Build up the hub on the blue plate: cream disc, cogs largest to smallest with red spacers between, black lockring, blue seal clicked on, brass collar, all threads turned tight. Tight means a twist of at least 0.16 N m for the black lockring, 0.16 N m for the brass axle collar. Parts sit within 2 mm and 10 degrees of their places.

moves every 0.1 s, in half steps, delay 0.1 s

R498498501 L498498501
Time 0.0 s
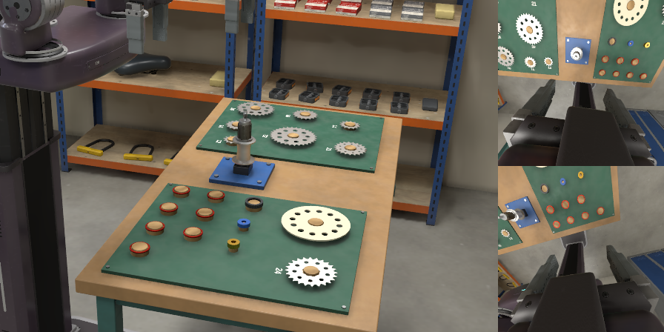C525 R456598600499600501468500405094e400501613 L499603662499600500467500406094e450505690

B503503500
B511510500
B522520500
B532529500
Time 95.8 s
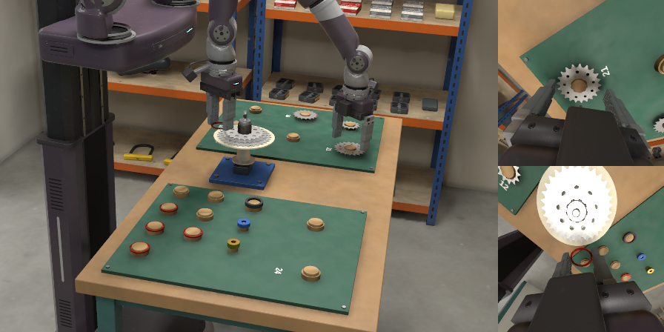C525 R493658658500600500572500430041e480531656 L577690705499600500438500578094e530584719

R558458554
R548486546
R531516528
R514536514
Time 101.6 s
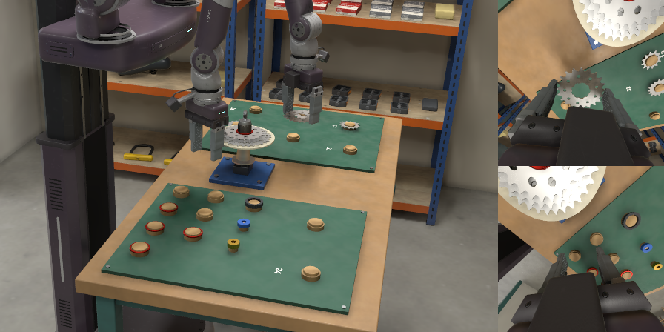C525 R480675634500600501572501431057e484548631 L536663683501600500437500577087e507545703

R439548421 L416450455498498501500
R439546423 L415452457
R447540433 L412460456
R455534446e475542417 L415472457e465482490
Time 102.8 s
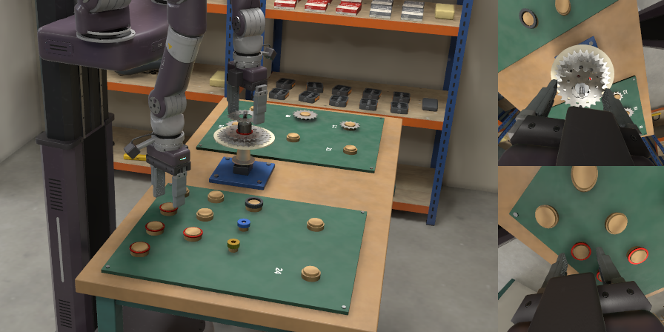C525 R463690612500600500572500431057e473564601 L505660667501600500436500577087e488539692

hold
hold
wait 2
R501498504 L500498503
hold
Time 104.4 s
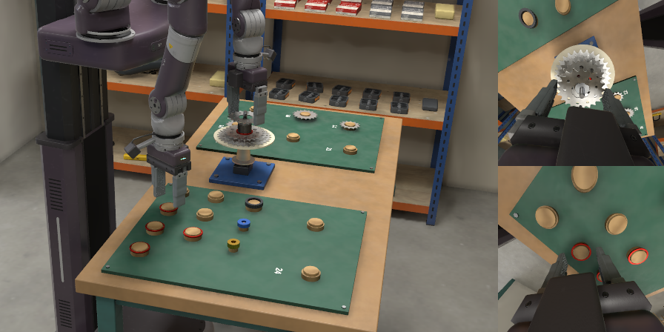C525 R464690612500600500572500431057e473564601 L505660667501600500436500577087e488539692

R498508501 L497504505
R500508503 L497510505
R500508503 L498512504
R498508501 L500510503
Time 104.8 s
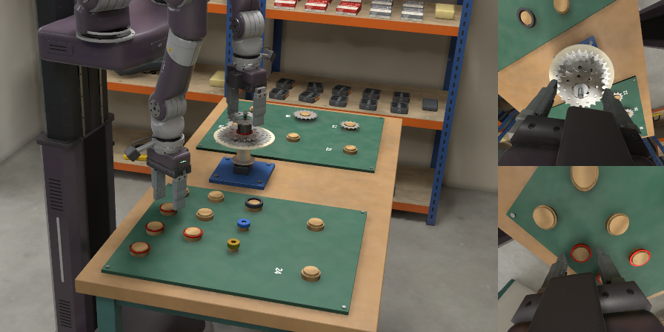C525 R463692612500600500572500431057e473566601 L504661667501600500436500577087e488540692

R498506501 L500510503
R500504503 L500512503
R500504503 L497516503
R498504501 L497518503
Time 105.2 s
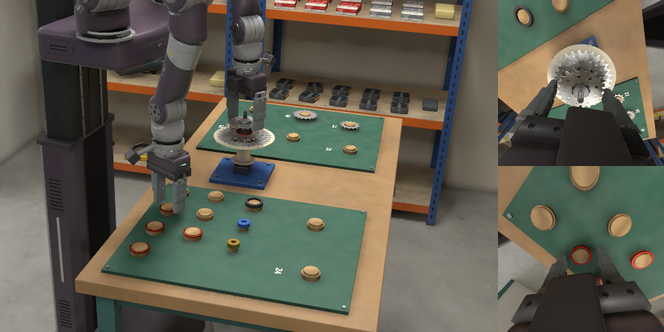C525 R464694612500600500572500431057e474568601 L505664667501600500436500577087e489542691

R497504503 L498520501
R498504504 L500520503
R500502503 L500512503
hold
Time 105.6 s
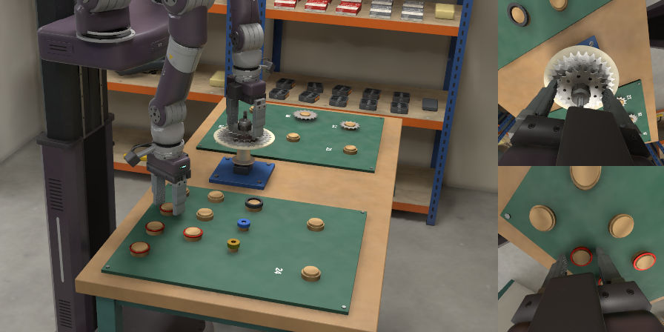C525 R463695612500600500572500431057e474569601 L505669667501600500436500577087e490546689

hold
R498498501500500500473 L498500501498500501510
hold
L500500503500500500500
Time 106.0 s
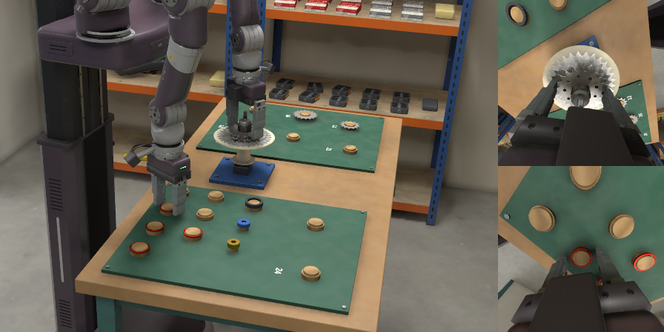C525 R463695612500600501572500431041e474569600 L504669667500600500436500577094e490547689

hold
hold
hold
R500482503 L499482506
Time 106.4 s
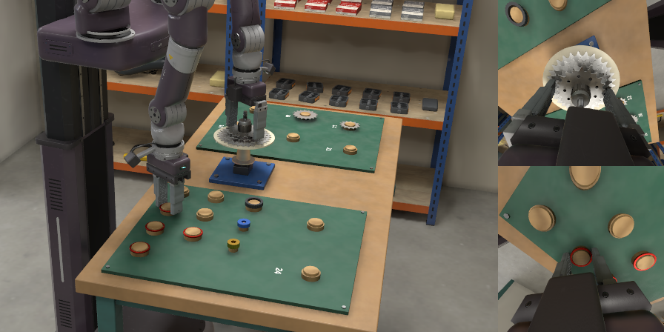C525 R463695612500600501572500431041e474569600 L505669667500600500436500577094e490547689

R502462506 L502464509500500500497
R510452518 L508452522500498500500
R520450533 L515454537500494500500
R535448554 L526474559500490500500
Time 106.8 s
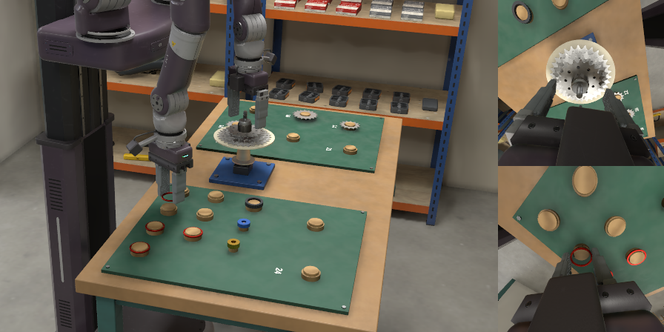C525 R465688614500600500572500430041e475563603 L506662670500600500435500576091e490541692

R548446567500500500500 L534496576500488500500
R553444573 L539514587500486500500
R553444573 L541526593500486500500
R551446574 L541530593502486499500
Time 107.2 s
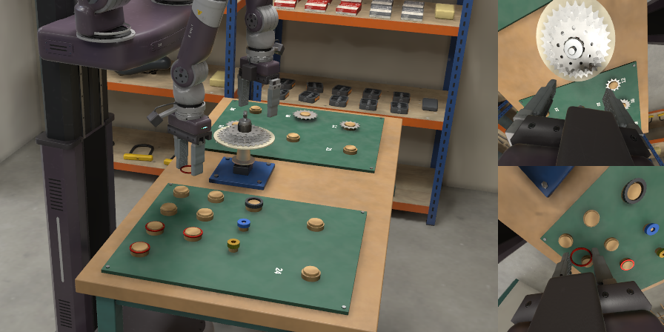C525 R475676628500600499572499431041e483551621 L513662686500600500429500570091e495538701

R551444574 L540530595502486499500
R553444573 L541530593502486499500
R553444573 L542530595502484499500
R553446573 L542530595502484499500
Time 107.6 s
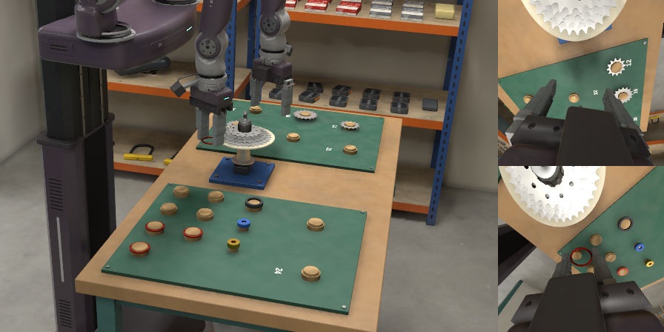C525 R486664643500600499572499431041e484538642 L522668705500600500422500562091e506542712

R554446572e472458560 L542532595502484499500
R555450569 L543530592502486499500
R553460570 L541530593502486499500
R545480564 L544528594502486499500
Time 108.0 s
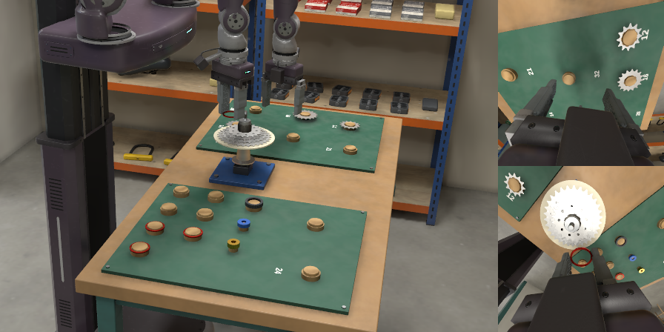C525 R498654658500600499572499431041e479529655 L531675725499600500415500553091e515549727

R538500552 L544530594502484499500
R524522529 L544530594502484499500
R510538512 L543530592502486499500
R501538504 L540530589502486499500
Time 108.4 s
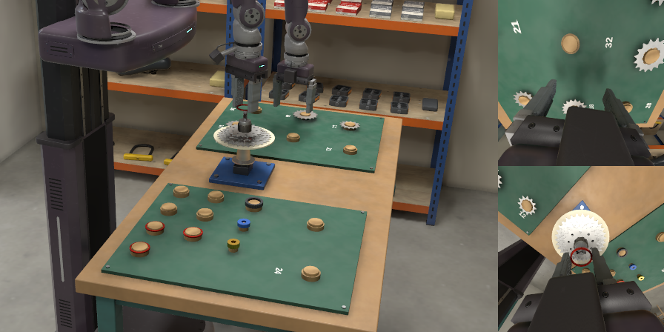C525 R505656668500600500572500431041e481531662 L541682745499600499410500543091e521556742

R498526501 L539528587503486497500
R497512497 L533524577503488497500
R496504498 L527520561502490499500
L519516542502492499500
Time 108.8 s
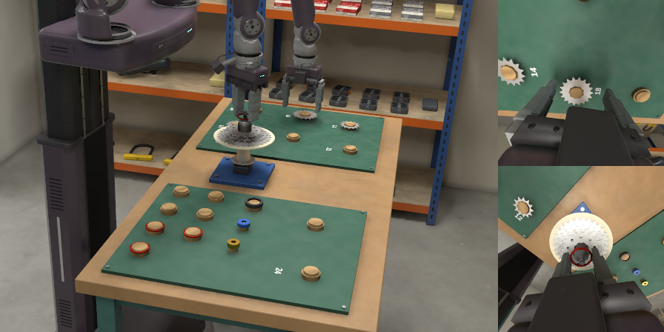C525 R505661668500600500572500431041e484536663 L549688763500600499406500534091e523566757

L509512524
R497498497 L503506510
hold
hold
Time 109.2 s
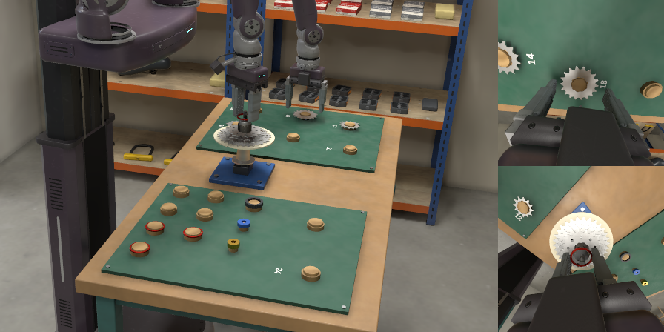C525 R505661668500600500572500431041e484536663 L551690767500600500405500532091e524568759

hold
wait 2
R497498497 L497498497
R496500495 L498496494
hold
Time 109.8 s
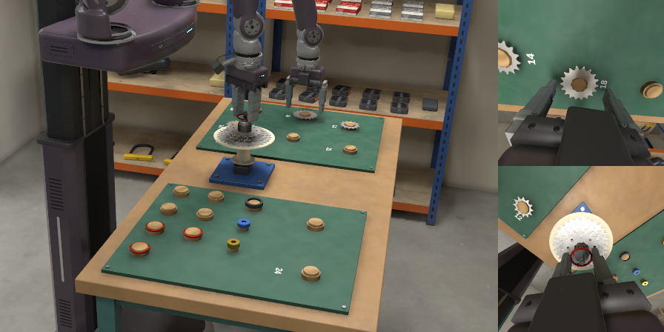C525 R505661668500600500572500431041e484536663 L551690767500600500405500532091e524568759

hold
hold
hold
hold
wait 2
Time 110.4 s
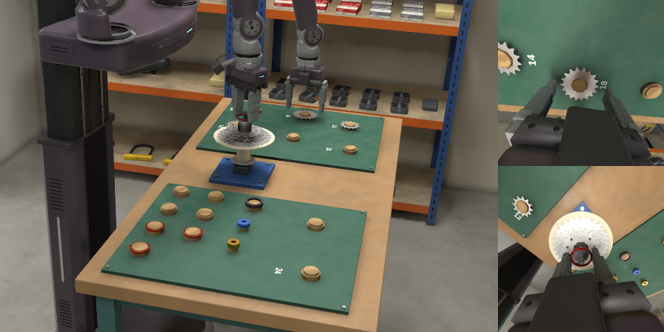C525 R505661668500600500572500431041e484536663 L551690766500600500405500532091e524568759

hold
R497504500 L499502498
R497508500 L499508498
R499512498 L500510497
R499512498 L500508497
R496512498 L500508497
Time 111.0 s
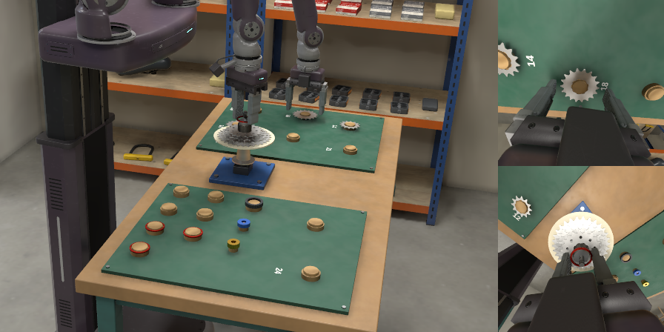C525 R505663668500600500572500431041e485537663 L551692766500600500405500532091e524570759

R496510498 L499506498
R499512498 L499504498
R499514498 L499504498
R497516500 L499506498
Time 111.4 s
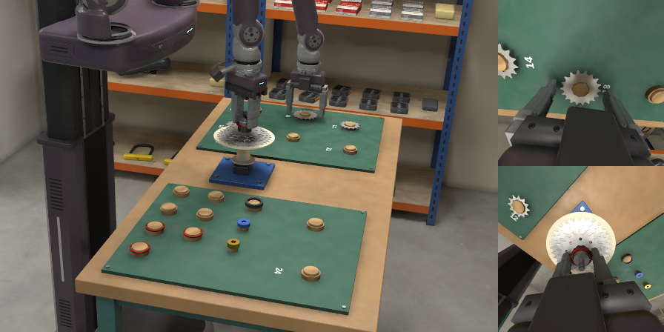C525 R505666668500600500572500431041e487541664 L552694766500600500405500532091e525572759

R497516500 L497506500
hold
hold
hold
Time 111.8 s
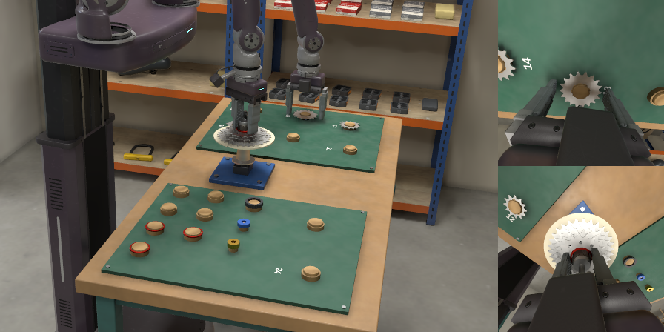C525 R505669668500600500572500431041e488542664 L552695766500600500405500532091e525573759

hold
R496500498500500500516 L499498498500500500473
hold
hold
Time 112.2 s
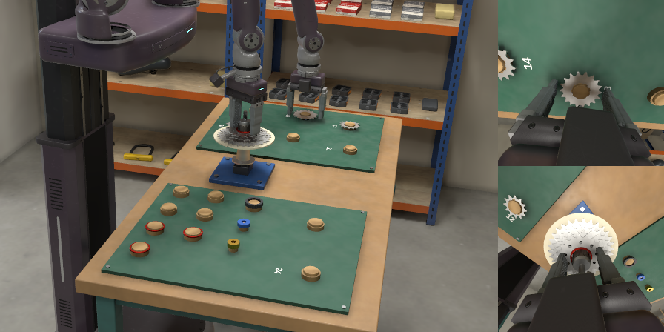C525 R505669668500600500572500431057e488543664 L552695766500600500405500532075e525573759

hold
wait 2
R497480500 L496480498
R497460500 L495462494
R497438497 L489454481
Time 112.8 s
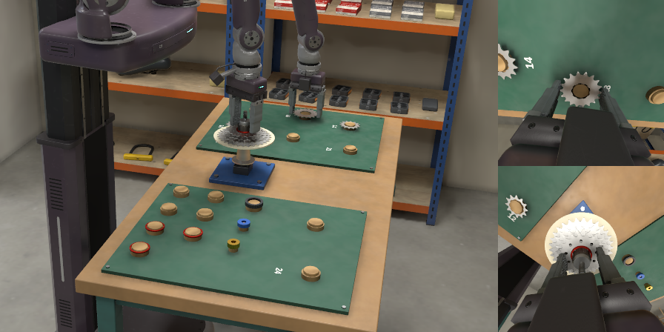C525 R505665668500600500572500431057e486539664 L552692765500600500405500532075e524569758

R495428494 L479456463500502500500
R492440484 L469458440500504500500
R486462467 L459462420500504500500
R480490441 L456462409498504501500
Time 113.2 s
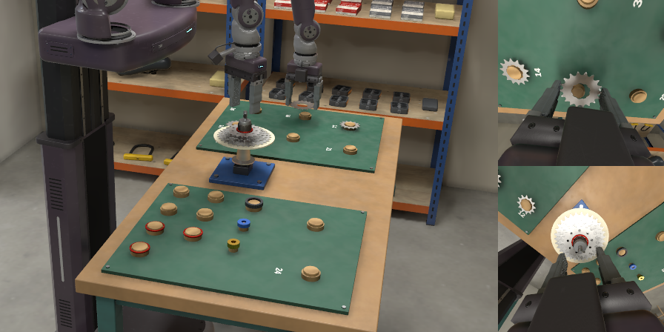C525 R504653666500600500572500431057e481530661 L547684756501600500406501534075e523562753

R474516418 L455462408498506501500
R469534409 L453462406498506501500
R468542405 L453462406498506501500
R465546404 L452462407498506501500
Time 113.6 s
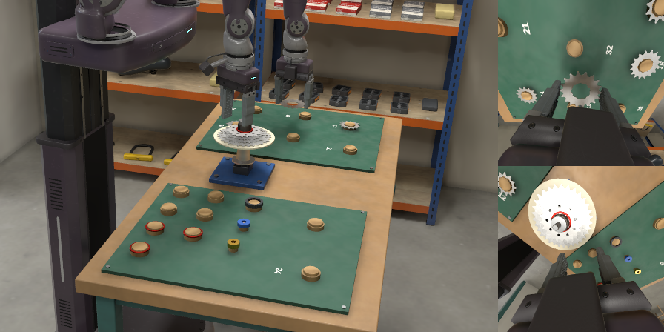C525 R499657649500600500572500431057e481531651 L538676737501600501407500537075e519552739

R466546403 L452460407498506501500
R466546403 L452460407498504501500
R466544403 L453462406498504501500
R468544402 L453462406498506501500
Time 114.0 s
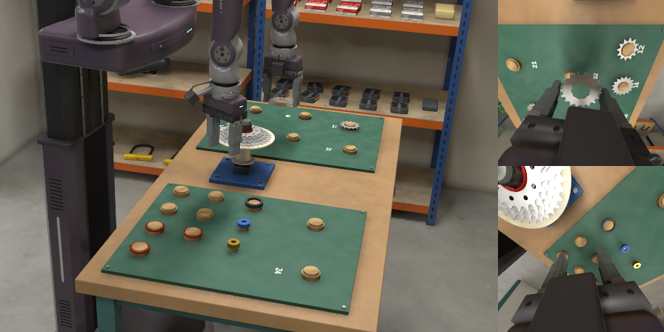C525 R492668629500600500572500431057e484539633 L529668718501600501409501541075e512544725

R471544402 L453462409498506501500
R471542402 L453462409498506501500
R471542402 L455462408498506501500
R474542402 L455462408
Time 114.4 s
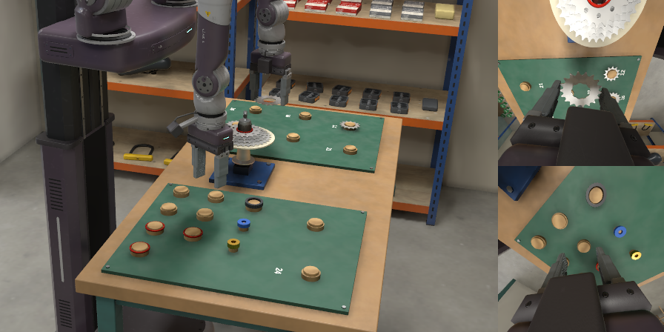C525 R485678608500600501572501431057e480549614 L519660698501600501411501545075e502537712

R475542404 L453462409498504501500
R477536415 L455468408498506501500
R481530430 L456476412500506503500
R489522452 L462488423498504504500
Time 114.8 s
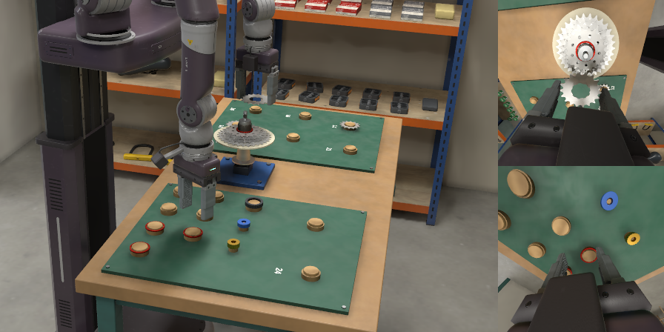C525 R480687590500600501572501431057e474558597 L510653679501600501412501548075e491532702

R495518473 L467500439497504503500
R500508487 L479520463
R502500496 L490536482
L496536493
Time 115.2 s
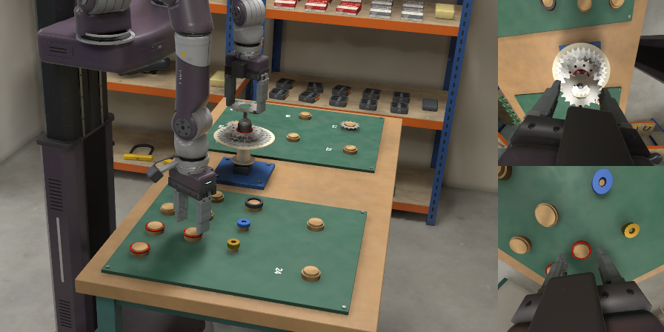C525 R478690585500600500572500431057e472563591 L504656667500600500413500550075e487536693

L499526498
L498514501
hold
hold
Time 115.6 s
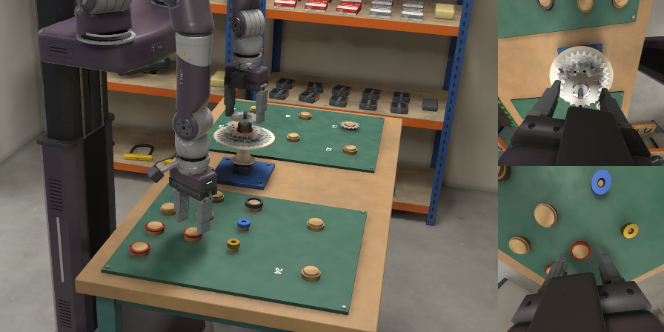C525 R479690585500600500572500431057e472563591 L504660667500600500413500550075e488539692

hold
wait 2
R499498506 L501498504
hold
hold
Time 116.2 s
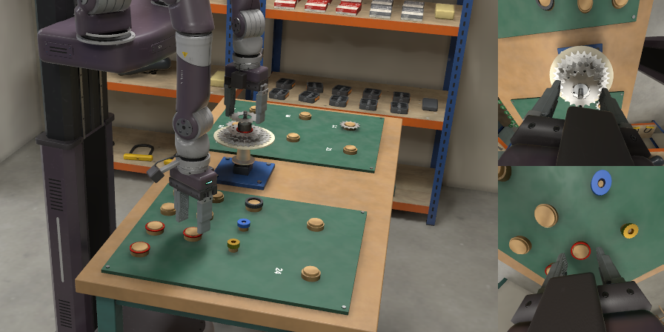C525 R479690585500600500572500431057e473562592 L504660667500600500413500550075e488539692

R498498504
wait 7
R498502504 L498504504
R498508504 L499510506500502500500
R500510503 L499512506
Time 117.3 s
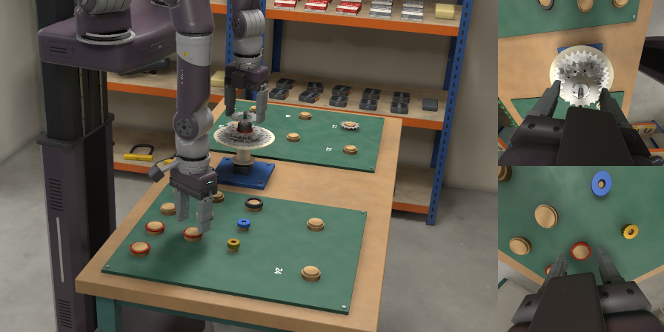C525 R479691585500600500572500431057e473563592 L504661667500600500413500550075e488539692

R500510503 L500512503
R498508504 L500512503
R500508503 L498512501
R500506503 L497512503
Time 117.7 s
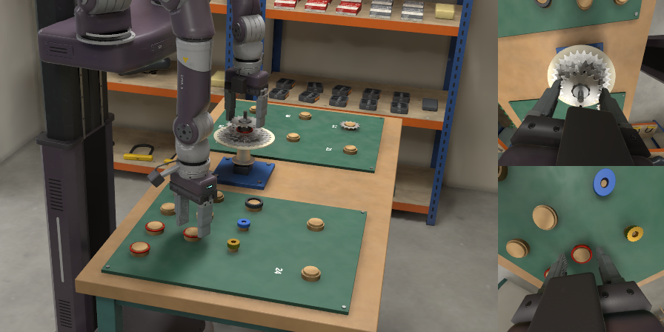C525 R479693585500600500572500431057e473566592 L505664667500600500414500551075e489542690

R498506504 L498514504
R498504501 L500516503
R498506501 L500514503
L497508503
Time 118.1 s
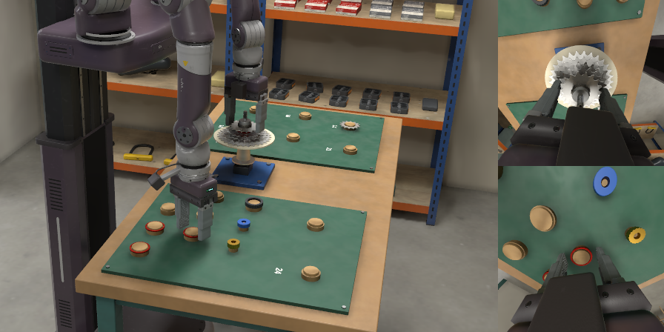C525 R479695585500600500572500431057e473568592 L504667667500600500414500551075e490545689

hold
hold
hold
R500498503498500501473 L498500504500500500516
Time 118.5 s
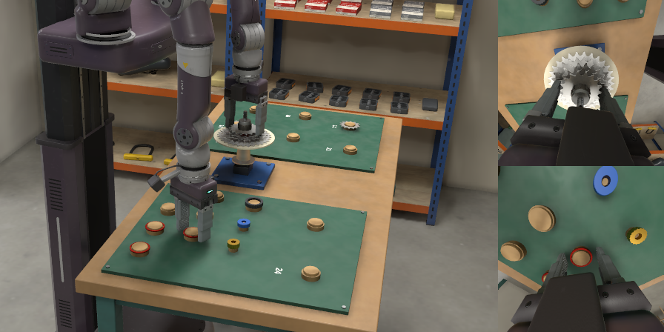C525 R479696585500600500572500431057e473568592 L504668667500600500414500551075e490545689

hold
hold
hold
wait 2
R498480504 L500480500
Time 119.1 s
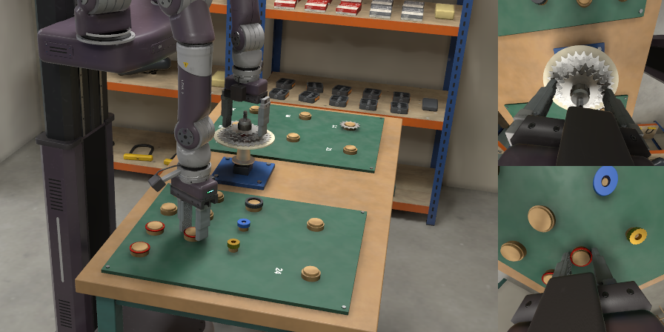C525 R479696585500600500572500431041e473568593 L504668667500600500414500551091e490546689

R499460508 L500460503499500498492
R503452526 L499450511500498500500
R509454545 L496452524500496500500
R518454568 L497470547500492500500
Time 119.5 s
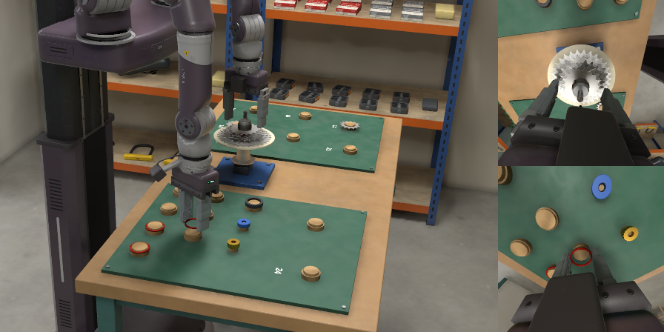C525 R480689587500600500572500431041e473562595 L504662668500600500414500550083e489540692

R524452589502500499500 L495492572500486500500
R526452598 L494516590500480500500
R526454600 L495534600500478500500
R523456600e520478540 L493544602500480500500e531528537
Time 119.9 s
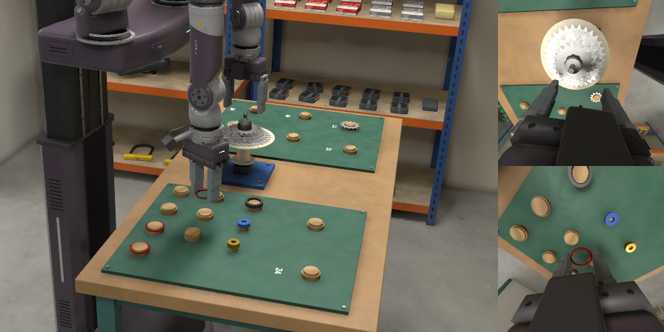C525 R486678605500600499572499430041e478549614 L504660684500600500408500540083e491537700

R525456599e526476531 L493548602500480500500e526538546
R525454599e528476534 L494550599500480500500e513546562
R526454600e525476539 L492550600500480500500e497550578
R525454602e521476545 L492550600500480500500e486552587
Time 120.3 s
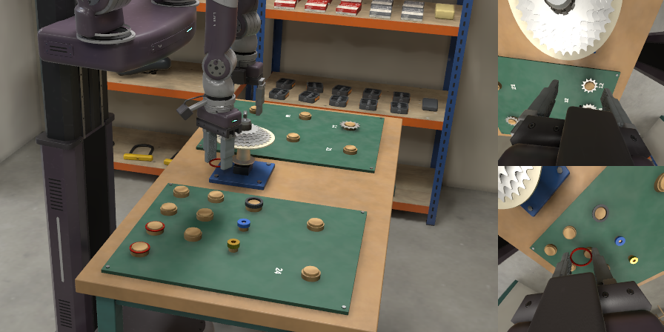C525 R492668625501600501572500430041e484539630 L502671705500600500403500526083e495546713

R523454600 L494548599500480500500e482552588
R521458591 L497544591500482500500
R518464581e503482544 L498540582502484499500e504542567
R520468580e505486535 L499536574502484499500e517536558
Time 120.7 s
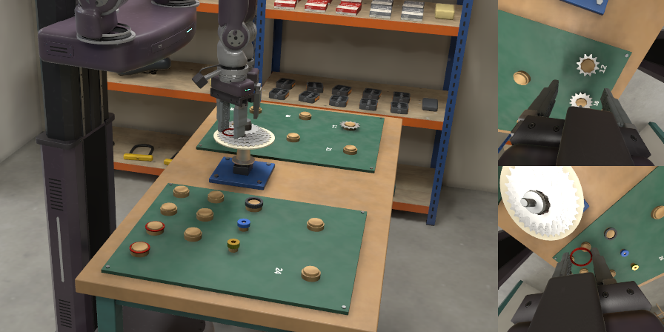C525 R498659643500600499572499430041e485532644 L501680723500600499401500514083e496553725

R523468587 L499534568503486497500
R525474586e490486542 L498530557502488499500e536532546
R521488576 L498522538502492499500e534524532
R516510557 L498514520e520516515
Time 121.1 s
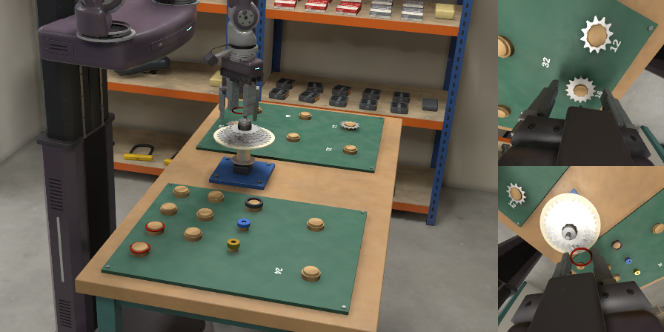C525 R503652662500600500572500430041e483527660 L500689738500600499400500502083e503562739

R509530529 L499506506
R503538510
R498534501
R497522500
